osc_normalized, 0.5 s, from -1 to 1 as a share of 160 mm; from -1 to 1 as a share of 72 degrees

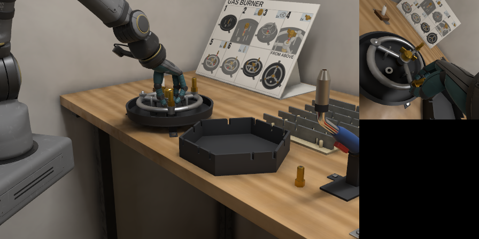R 362 -260 927, -1 0 -100, 84 -54 -1, 22, tips 13 22 104, 18 57 106, 3 57 105. Base. Camera -659 -649 1255, 89 32 -33, 33 -94 -2

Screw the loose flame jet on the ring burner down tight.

[-0.004, -0.007, -0.023, -0.003, 0.000, 0.736, 0.62, -0.001, 0.020, 0.006, 0.000, -0.030, 0.000, 0.000, -0.025, 0.000, 0.000, 0.000, 0.000]
